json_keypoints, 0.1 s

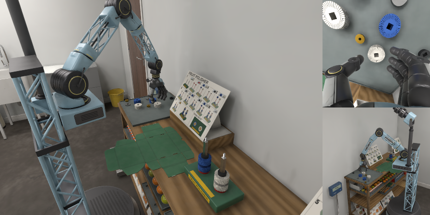R 682 187 75, 0 0 -100, 98 22 0, 69, tips 0 -47 176, 30 45 178, 0 45 178, -30 45 178. Base. Camera -86 -1053 740, 48 75 -45, 83 -56 -5
{"arm": {"points": [681.8, 187.8, 194.8, 638.2, 177.5, 74.9, 725.0, 197.2, 74.7], "thumb": [0.0, -47.0, 175.8], "index": [30.3, 44.7, 178.0], "middle": [0.0, 45.3, 178.1], "ring": [-30.3, 44.6, 177.9]}, "base": [0.0, 0.0, 0.000]}

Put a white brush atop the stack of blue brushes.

{"arm": {"points": [681.8, 187.9, 186.6, 638.0, 177.6, 66.7, 725.4, 197.5, 66.5], "thumb": [0.0, -47.4, 175.8], "index": [30.3, 44.9, 177.9], "middle": [0.0, 45.2, 178.1], "ring": [-30.3, 44.8, 177.7]}, "base": [0.1, 0.0, 0.000]}
